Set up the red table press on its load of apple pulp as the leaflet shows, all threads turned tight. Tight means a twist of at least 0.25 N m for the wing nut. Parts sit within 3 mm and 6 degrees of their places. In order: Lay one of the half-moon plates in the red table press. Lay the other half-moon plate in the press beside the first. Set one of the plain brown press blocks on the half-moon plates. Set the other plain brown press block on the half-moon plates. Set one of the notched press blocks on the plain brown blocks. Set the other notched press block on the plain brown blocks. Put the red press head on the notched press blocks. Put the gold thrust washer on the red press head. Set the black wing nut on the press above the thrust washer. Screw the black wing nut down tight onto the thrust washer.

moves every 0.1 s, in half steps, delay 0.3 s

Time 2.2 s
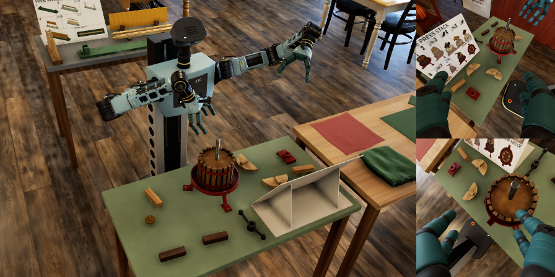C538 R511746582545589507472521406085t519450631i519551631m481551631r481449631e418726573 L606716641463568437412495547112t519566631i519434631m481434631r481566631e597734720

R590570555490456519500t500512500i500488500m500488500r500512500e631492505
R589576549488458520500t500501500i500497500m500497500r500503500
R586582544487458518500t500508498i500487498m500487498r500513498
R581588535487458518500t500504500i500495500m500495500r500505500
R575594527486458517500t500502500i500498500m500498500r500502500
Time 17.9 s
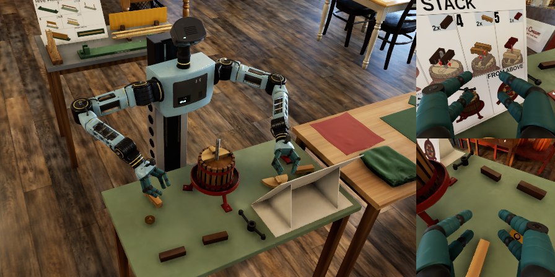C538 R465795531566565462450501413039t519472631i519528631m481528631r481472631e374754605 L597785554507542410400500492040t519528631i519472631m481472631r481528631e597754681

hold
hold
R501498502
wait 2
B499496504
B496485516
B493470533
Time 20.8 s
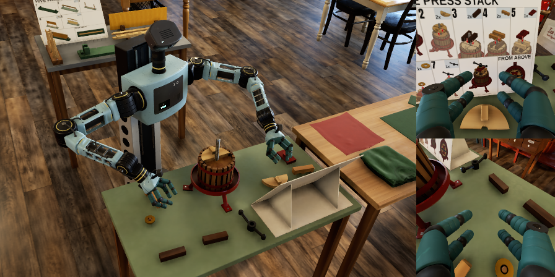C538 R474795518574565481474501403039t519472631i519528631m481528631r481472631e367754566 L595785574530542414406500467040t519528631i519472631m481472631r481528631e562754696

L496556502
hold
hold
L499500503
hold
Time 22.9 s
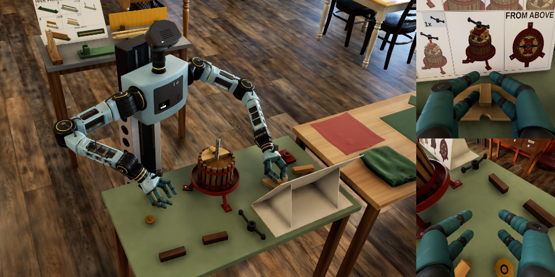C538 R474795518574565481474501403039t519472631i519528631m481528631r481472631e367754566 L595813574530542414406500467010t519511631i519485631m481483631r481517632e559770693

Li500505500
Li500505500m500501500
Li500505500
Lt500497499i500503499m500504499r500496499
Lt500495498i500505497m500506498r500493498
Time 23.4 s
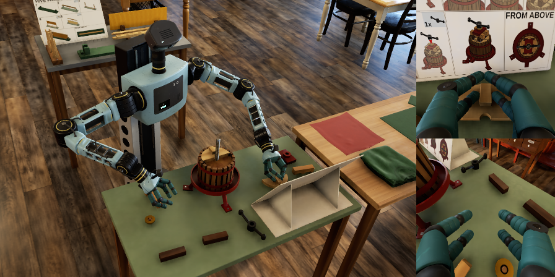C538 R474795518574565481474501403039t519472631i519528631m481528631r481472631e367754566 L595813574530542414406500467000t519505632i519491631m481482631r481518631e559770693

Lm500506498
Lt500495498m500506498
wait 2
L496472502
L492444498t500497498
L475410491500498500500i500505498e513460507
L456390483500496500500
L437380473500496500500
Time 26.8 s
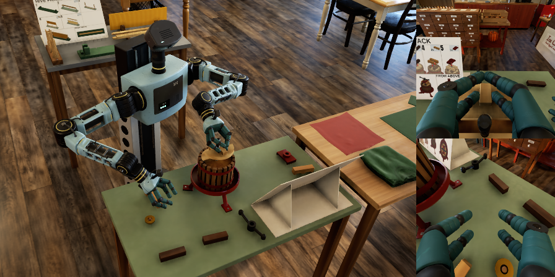C538 R474795518574565481474501403039t519472631i519528631m481528631r481472631e367754566 L526755551541542419411500455000t519504630i519491630m481484631r481517631e547744657

Li500503499
hold
hold
L500498504497500499500
L499500507491500496500
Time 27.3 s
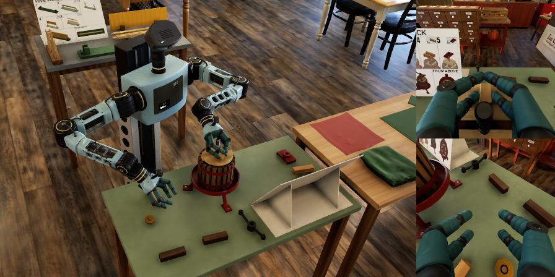C538 R474795518574565481474501403039t519472631i519528631m481528631r481472631e367754566 L526760551541543419411500455000t519504630i519491630m481484631r481517631e547746658

L498502513484500493500
L495504516481500490500
L494504517481500490500e509504511
L496508514484500493500e507496508
L498510508e501492502
L498512505e500494500
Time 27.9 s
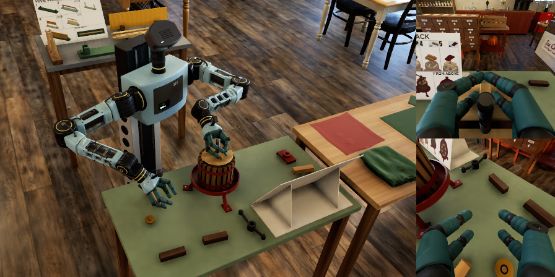C538 R474795518574565481474501403039t519472631i519528631m481528631r481472631e367754566 L525761553542533416411500455000t519504630i519491630m481484631r481517631e549748660

L497512506e500496500
L498510508
L498510505506500503500
L501508502512500505500
L503508496516500507500
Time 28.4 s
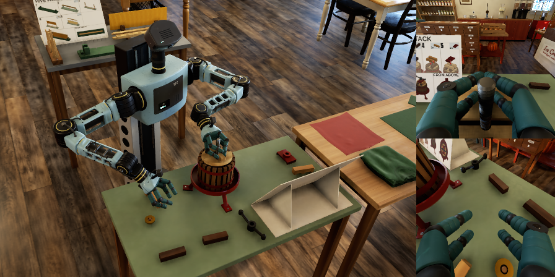C538 R474795518574565481474501403039t519472631i519528631m481528631r481472631e367754566 L525763554543529414411500455000t519504630i519491630m481484631r481517631e550747660

L503508496516500507500
L503510496513500507500
L502512499509500504500
L502512499506500503500
L501510502504500503500
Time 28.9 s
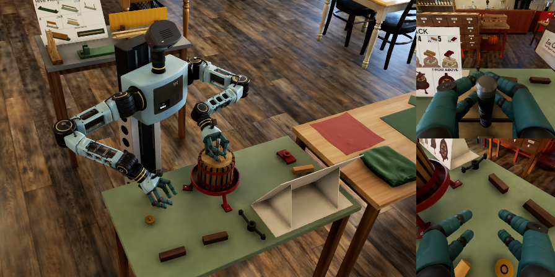C538 R474795518574565481474501403039t519472631i519528631m481528631r481472631e367754566 L525765553541538417411500455000t519504630i519491630m481484631r481517631e549746659

L501506502504500503500
hold
hold
hold
L501486502
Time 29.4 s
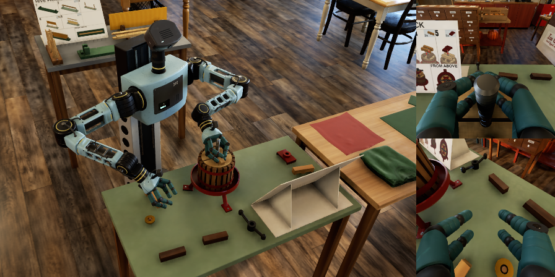C538 R474795518574565481474501403039t519472631i519528631m481528631r481472631e367754566 L525767553541542419411500455000t519504630i519491630m481484631r481517631e548746659

L501474502i500504499
L502462499
L503462496
L503470496
hold
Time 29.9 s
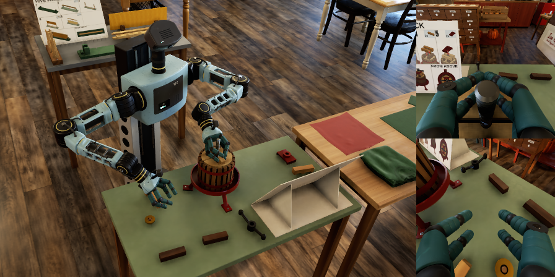C538 R474795518574565481474501403039t519472631i519528631m481528631r481472631e367754566 L525765552541542419411500455000t519504630i519491630m481484631r481517631e548745659

hold
hold
hold
hold
L499498503499500498500
L498500508493500495500
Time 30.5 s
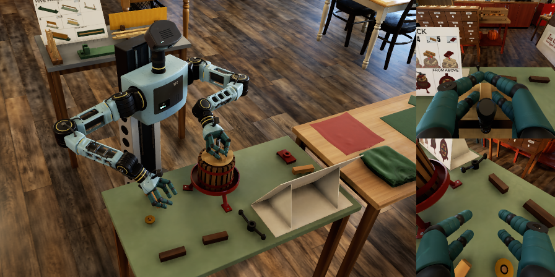C538 R474795518574565481474501403039t519472631i519528631m481528631r481472631e367754566 L526761551541542419411500455000t519504630i519491630m481484631r481517631e548743658

L495500512484500493500
L494502515478500489500
L493502516478500489500
L495506512484500493500
L498508508491500496500
L498510505
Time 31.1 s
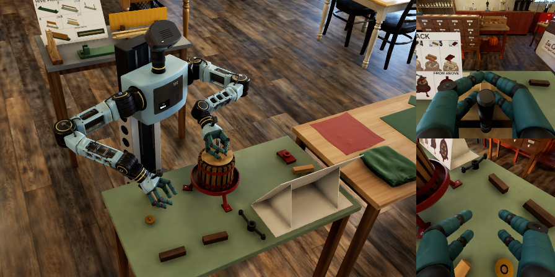C538 R474795518574565481474501403039t519472631i519528631m481528631r481472631e367754566 L525761553543532415411500455000t519504630i519491630m481484631r481517631e549745660

L498512508
L496510509
L498510505506500503500
L502508499513500507500i500503498
L503508496516500509500
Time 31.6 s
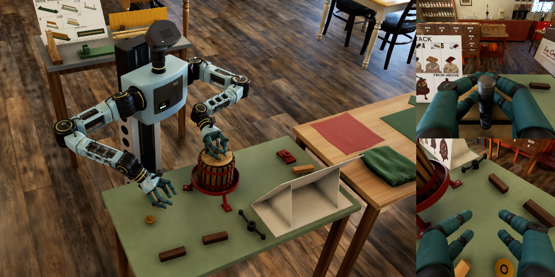C538 R474795518574565481474501403039t519472631i519528631m481528631r481472631e367754566 L525763554543528414411500455000t519504630i519491630m481484631r481517631e550747660

L503510496516500507500
L501510497512502505500i500503499
L502512499509502504500
L502512499506500503500
L501510502
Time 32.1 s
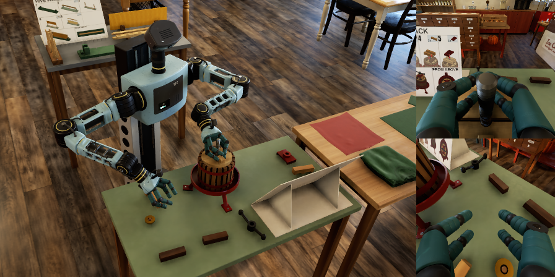C538 R474795518574565481474501403039t519472631i519528631m481528631r481472631e367754566 L525766553542538417411500455000t519504630i519491630m481484631r481517631e549746659

hold
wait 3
Lt500505501i500497500m500501499r500498499
Lt500516502i500487501m500494500r500505500
L501500502t500521501i500481501m500490500r500510500
Lt500519500m500490500r500511500
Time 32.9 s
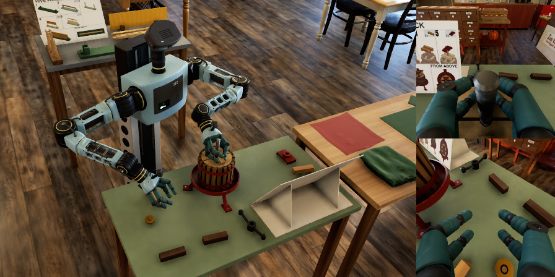C538 R474795518574565481474501403039t519472631i519528631m481528631r481472631e367754566 L525768553541541418411500455000t519504630i519491630m481484631r481516631e549747659

Lt500510499m500491500r500511500
Lm500493500r500508500
Lm500495500r500506500
R503498501500502500500t500494500i500506500m500506500r500494500 L499496503t500501500i500499500m500495500r500506500
R524502489501514502500t500482500i500518500m500518500r500482500 L499476503
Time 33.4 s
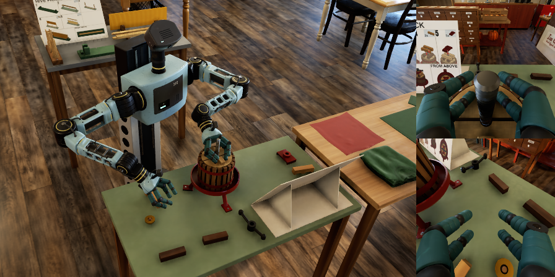C538 R474795518574565481474501403039t519472631i519528631m481528631r481472631e367754566 L525768553541541418411500455039t519528631i519473631m481473631r481526631e549747659

R546504477500526504500t500472500i500529500m500528500r500472500 L499450503t500499500m500498500r500503501
R567506468501536506500t500468499i500534498m500533499r500467499 L501414502t500499500m500502500r500498500
R575506463501542506500t500477497i500527496m500527497r500473497 L503388505m500503500r500496500
R580504463501544506500t500486497i500516497 L509372513501500502500m500503500
R579504461501546506500 L518372529503502501500
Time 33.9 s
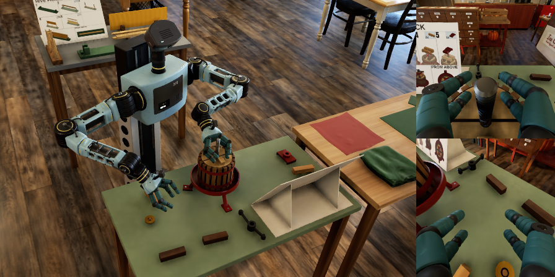C538 R478796515571566475466501406083t519449632i519548632m481548632r481452632e372751560 L525763553541541418411500455040t519528631i519472631m481468631r481533631e548744659

R582504462501546506500 L544406558506502503500
R582504462503546505500 L566448587506502503500
R582506462503546505500e623472457 L580492607507500505500
R581506460503546505500e630472467 L584524616507500505500
R580506458503546505500 L581544618509500504500
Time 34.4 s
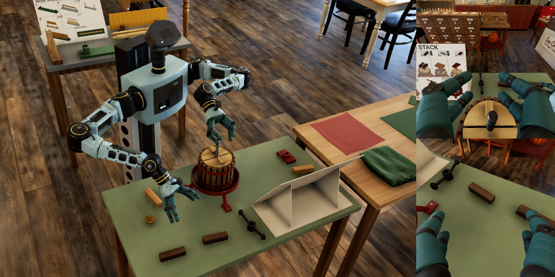C538 R494798506557570457439501421112t519430629i519570629m481570629r481430629e392745548 L529741558540543419410500456040t519528631i519472631m481471631r481529631e552734666

R577506457502546504500 L578554617509500504500
R576508460502546504500 L577560615509500504500
R574512464504546503500 L575562616509500504500
R565518469504544503500 L575566614e505534646
R555522476504540503500 L575568614509500504500
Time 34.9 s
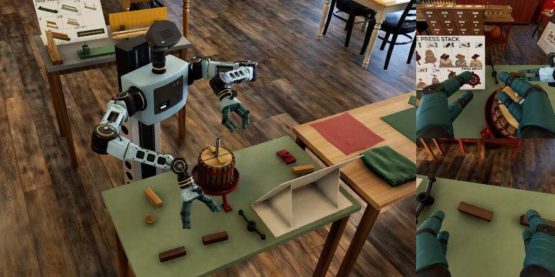C538 R510800496538574444417500444112t519430629i519570629m481570629r481430629e418741543 L546746580538548421410500456040t519528631i519472631m481471631r481529631e562740691

R535518485501528502500 L573568615509500504500
R518510495501516502500 L573566615509500504500
L570566614507500505500
L569566613507500505500
L567568614509500504500
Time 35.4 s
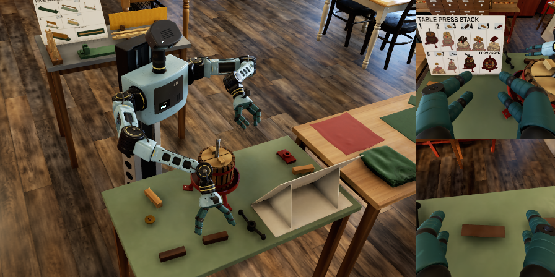C538 R521803491522576439406500467112t519430629i519570629m481570629r481430629e437743545 L560758601537552423410500457040t519528631i519471631m481471631r481529631e562746715

L566568615508500502500
L564566616508502502500
L562566617506500503500
L562566617507500505500
L560566617507500505500i500501500
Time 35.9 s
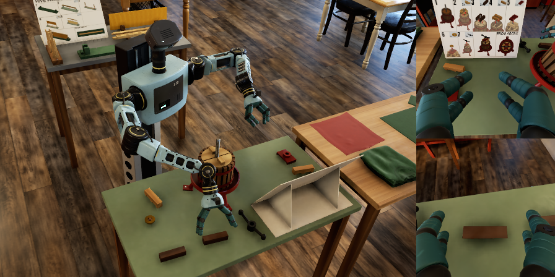C538 R521804490520576438405499469112t519430629i519570629m481570629r481430629e439744546 L575772624535557426410500457040t519528631i519471631m481471631r481529631e550748741

L560566617508500502500e444492547
L557564612508500502500
L550554598
L539544579505500502500
L524528551
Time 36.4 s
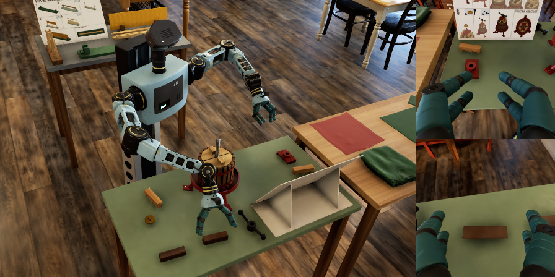C538 R521804490520576438405499469112t519430629i519570629m481570629r481430629e439744546 L588786648533561428409499458040t519528631i519472631m481471631r481529631e536745756

hold
hold
hold
L498498501
hold
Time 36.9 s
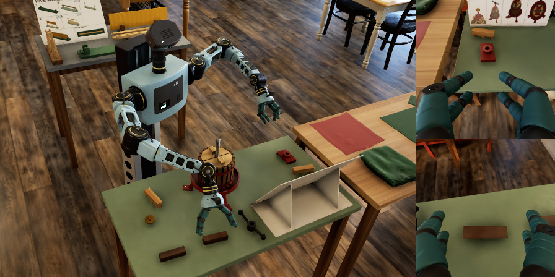C538 R521804490520576438405499469112t519430629i519570629m481570629r481430629e439744546 L596795663532564430409500458039t519528631i519472631m481471631r481529631e530744760

hold
hold
hold
R495500498 L496498497
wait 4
R500524500499500498500
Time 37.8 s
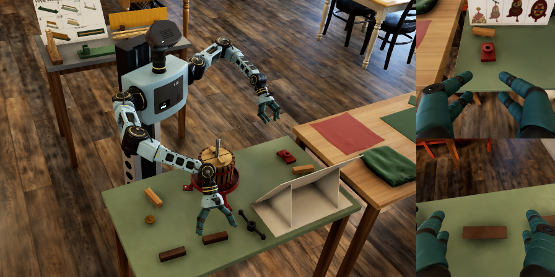C538 R521804490520576438405499469112t519430629i519570629m481570629r481430629e439744546 L596795663532564430409500458039t519528631i519472631m481471631r481529631e530744760

R502548499498500496500
R503566501e516526505
R500564500t500506502i500494502m500495502r500505502
R498546501t500512502i500487502m500489502r500511502
R496528502
Rt500514501i500487501m500486501r500513501
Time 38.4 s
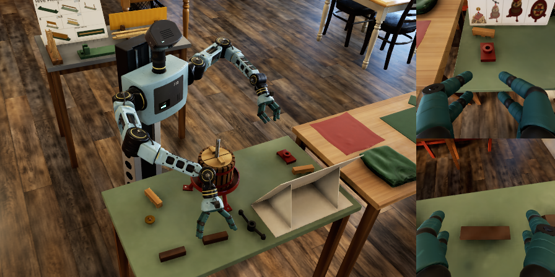C538 R522811490520576438405500469112t519430629i519570629m481570629r481430629e441748546 L596795663532564430409500458039t519528631i519472631m481471631r481529631e530744760

Rt500513500i500488500m500487500r500513500
Rt500511500i500489500m500488500r500512500
Rt500499501i500499501m500496502r500505502
Rt500499501i500496501m500490503r500510503
Rt500502501i500494501m500487503r500513503
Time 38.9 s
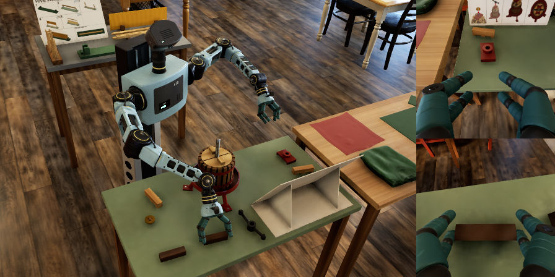C538 R522816490521575438405500469084t519451631i519551631m481556630r481443630e441749546 L596795663532564430409500458039t519528631i519472631m481471631r481529631e530744760

Ri500493501
Rm500487502r500513502
hold
hold
hold
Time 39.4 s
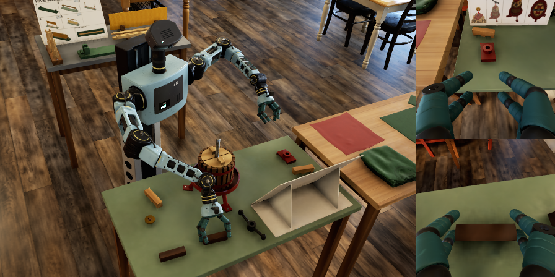C538 R521816490521575438405500469075t519453632i519544633m481556631r481444631e441749546 L596795663532564430409500458039t519528631i519472631m481471631r481529631e530744760

hold
R499472503500498500500
R501446506500494500500
R503420519500480500500
R507410533500466500500e455456488
R510404547500456500500e446454489
R513404557500452500500e448454492
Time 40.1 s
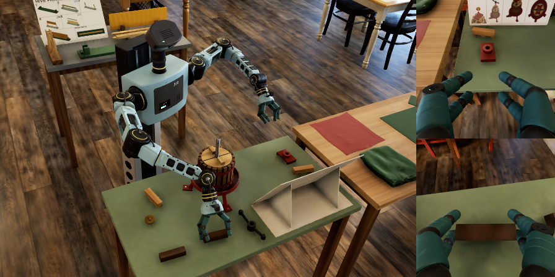C538 R522810491523575438406500466072t519454632i519542633m481556631r481444631e439746546 L596795663532564430409500458039t519528631i519472631m481471631r481529631e530744760

R517404564502450499500
R517406568502450499500
R519406572502450499500
R520406573500450500500
R520406573500450500500
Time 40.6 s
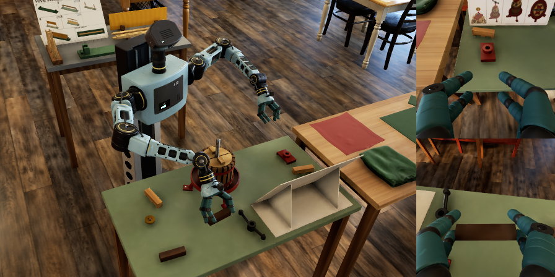C538 R525793501539575447420500440072t519454632i519542633m481556631r481444631e430739544 L596795663532564430409500458039t519528631i519472631m481471631r481529631e530744760

R519406576501448502500
R519406576503448501500e491474505
R519406576502448499500e497470506
R519406576502450499500
R517410577502450499500
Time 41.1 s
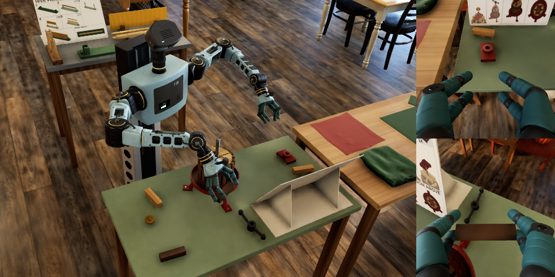C538 R530774516555575464445500416072t519454632i519542633m481556631r481444631e423734544 L596795663532564430409500458039t519528631i519472631m481471631r481529631e530744760

R515410581502450499500
R513414582502448499500
R508418585500448500500
R503426588500448500500
R496434587502450499500
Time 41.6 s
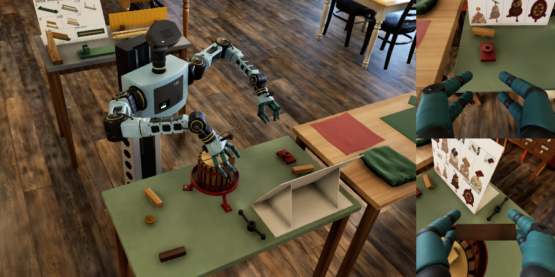C538 R534753534564576488481500402072t519454632i519542633m481556631r481444631e424728545 L596795663532564430409500458039t519528631i519472631m481471631r481529631e530744760

R489442588503450501500
R484452587503448501500
R479464582502448499500e511492503
R477484574502448499500
R478504563502452499500
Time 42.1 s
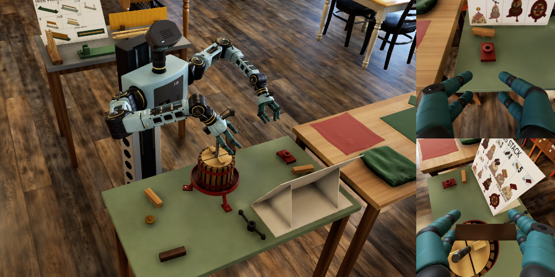C538 R534740552564576511516500401072t519454632i519542633m481556631r481444631e427726547 L596795663532564430409500458039t519528631i519472631m481471631r481529631e530744760

R482530542500464500500
R486554524
R490572510501490502500
R491580505
R494582501
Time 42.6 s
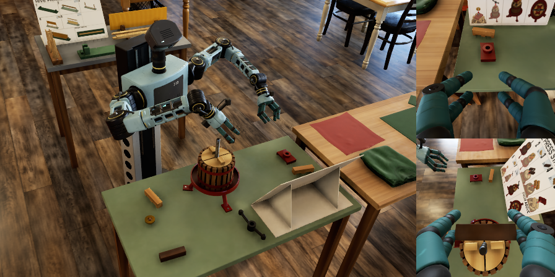C538 R530742564559576529544500410072t519454632i519542633m481556631r481444631e426728546 L596795663532564430409500458039t519528631i519472631m481471631r481529631e530744760

R493580499
R495572498e485524494
R493560499
R496540500
hold
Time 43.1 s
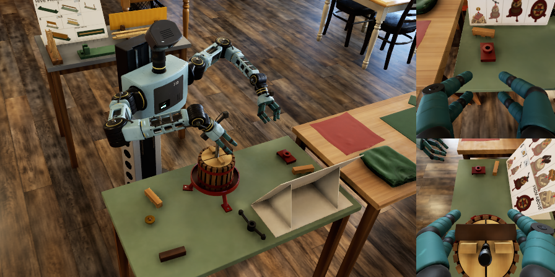C538 R529758564558576530546501411072t519454632i519542633m481556631r481444631e423735544 L596795663532564430409500458039t519528631i519472631m481471631r481529631e530744760

hold
hold
hold
hold
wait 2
R496500500499502498500
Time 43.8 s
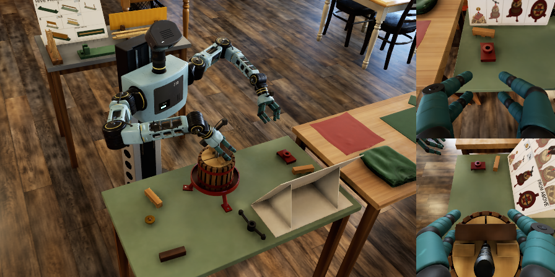C538 R529764564558576530546501411072t519454632i519542633m481556631r481444631e422736544 L596795663532564430409500458039t519528631i519472631m481471631r481529631e530745760

R490502499
R490506499
R490508499501500497500
R495510498
R495510498
R495510498500500500500
R496510500
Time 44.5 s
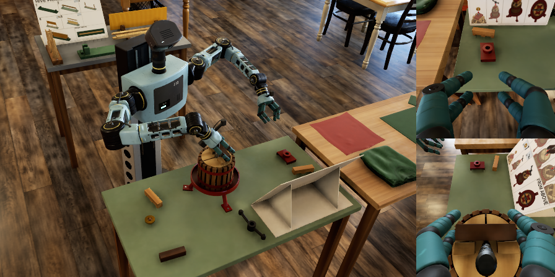C538 R528765564559575530545500411072t519454632i519542633m481556631r481444631e421737543 L596795663532564430409500458039t519528631i519472631m481471631r481529631e530745760

hold
hold
R498498501
hold
hold
hold
